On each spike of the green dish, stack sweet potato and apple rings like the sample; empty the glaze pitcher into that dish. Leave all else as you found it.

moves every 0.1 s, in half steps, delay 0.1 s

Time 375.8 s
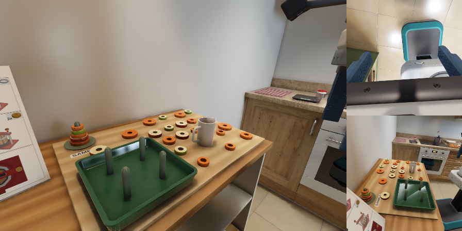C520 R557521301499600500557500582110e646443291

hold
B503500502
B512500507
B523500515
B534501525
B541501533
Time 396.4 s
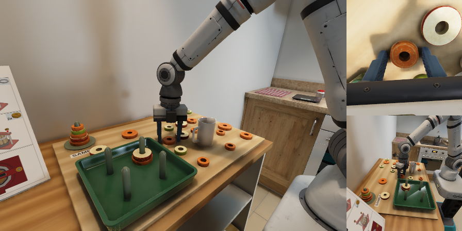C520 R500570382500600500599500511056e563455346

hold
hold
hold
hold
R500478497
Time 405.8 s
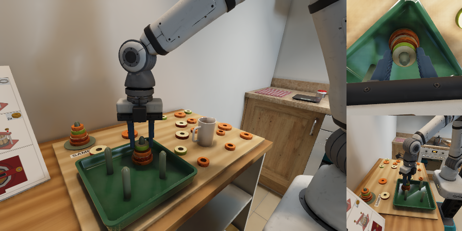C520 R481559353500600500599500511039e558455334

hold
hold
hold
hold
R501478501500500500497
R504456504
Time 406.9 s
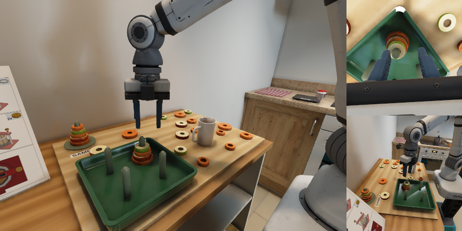C520 R487545360500600500599500511045e568451334

R565486577
R565508577
R564524575
R562536574
R562540571
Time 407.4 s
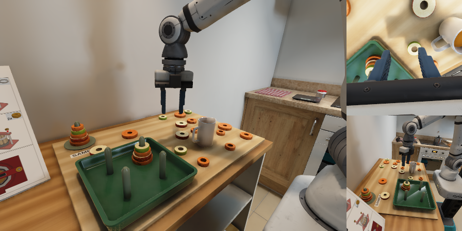C520 R504543379500600499599500511045e577448338

R561544570
R559546568
R558552567
R552554562
R540548548
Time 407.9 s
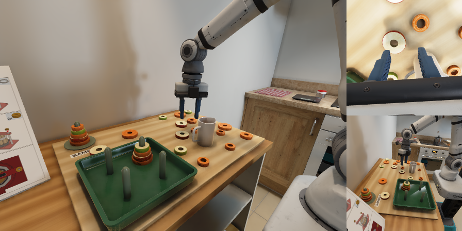C520 R520555397500600500599500511045e579449345

R530536533
R516520515
hold
R500500500
hold
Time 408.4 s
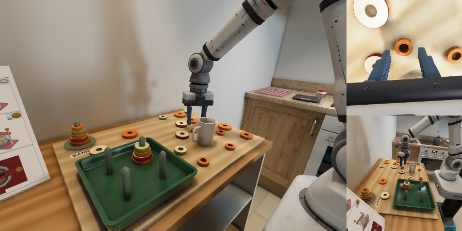C520 R527563405500600500599500511045e577451350

R499502501
R499514501
R500528500
R501534499
R500532500
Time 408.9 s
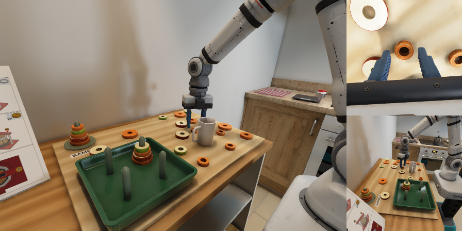C520 R527567405500600500599500511045e576452352

R500520500
R500508500
hold
R501498499501500501487
hold
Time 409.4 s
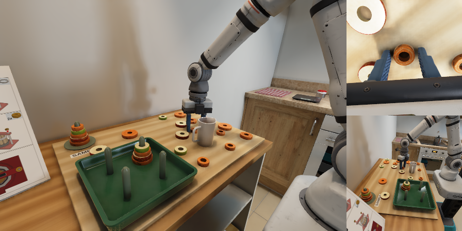C520 R527571405500600500599500511045e574453354

R500500500
hold
hold
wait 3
R497482497
R491462492
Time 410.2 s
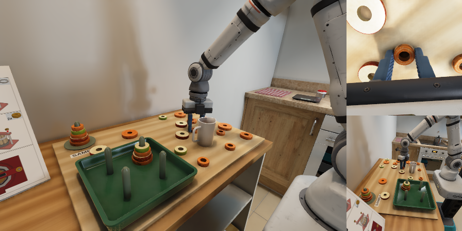C520 R527570405500600501599500511034e575453353

R479442475
R466432460
R451436444
R441448432
R435464423
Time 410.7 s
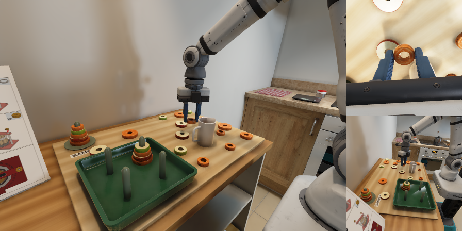C520 R520556397500600501599500511034e578449345

R432476421
R432484418497500500500
R432488418
R430488419
R430488419
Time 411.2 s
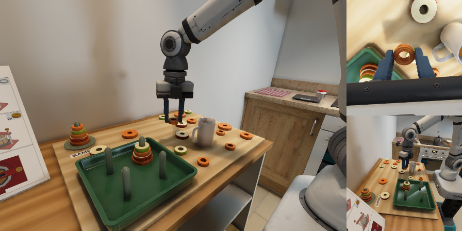C520 R502550376500600500599500511034e574449338

R430490419
R433492422
R445496436
R460500452
R479500475
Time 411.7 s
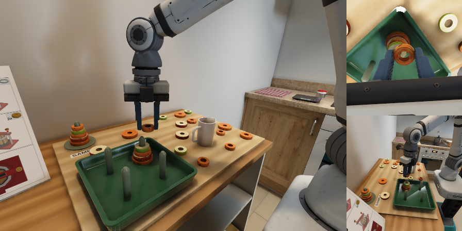C520 R484547356500600500599500511034e565452333

hold
hold
hold
R500508500
R501520501
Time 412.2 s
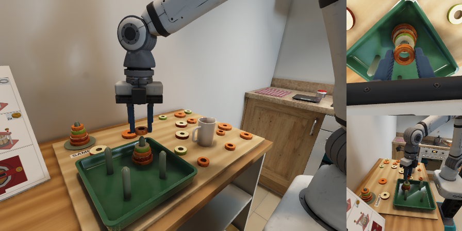C520 R481547353500600500599500511034e563452333

R501536501
R501544501
R500536500
R500520500500500500508
R500508500
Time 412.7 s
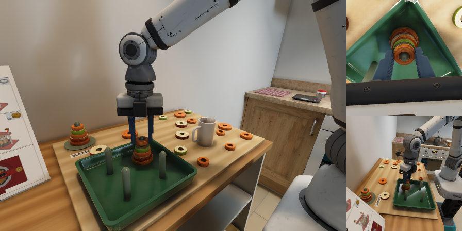C520 R481556353500600500599500511034e560454334

hold
hold
hold
hold
R500478503500500500528
R498458509
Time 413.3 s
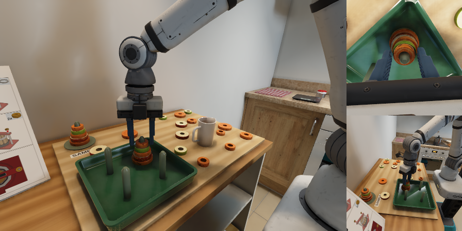C520 R481557353500600500599500511042e559454334

R487450529
R474458552
R462480577
R457500591
R456524595
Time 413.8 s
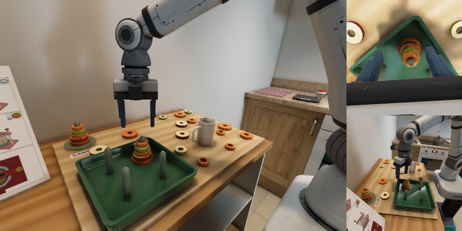C520 R477547364500600499599500511070e558455337

R458542592
R461556587
R462562579
R469554564
R479540546
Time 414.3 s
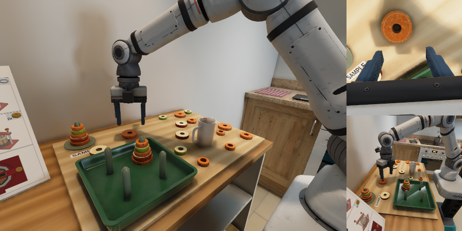C520 R466558388500600499599500511070e544468351

R490520523
hold
hold
hold
hold
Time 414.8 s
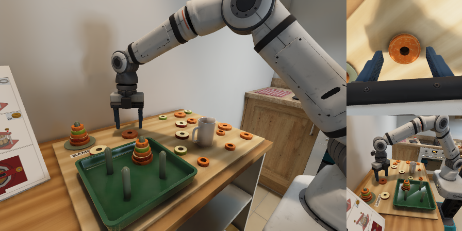C520 R463563394500600500599500511070e540473355

R501512496
R503524494
R501532496
R501530499
R501518499
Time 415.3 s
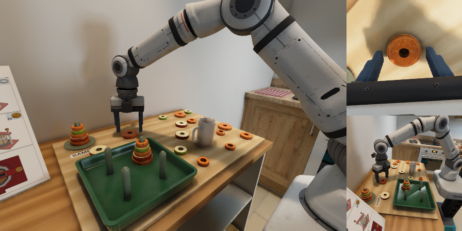C520 R463568393500600500599500511070e539474355

R500506500
hold
R500498500500500500486
hold
hold
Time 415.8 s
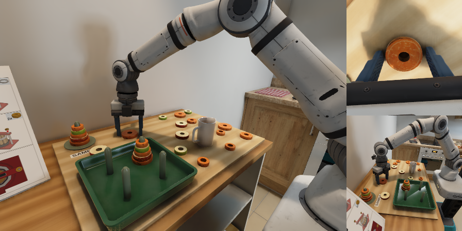C520 R463570393500600500599500511065e538475355

R500500500
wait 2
R500482497
R500462492
R502440472
R501430452
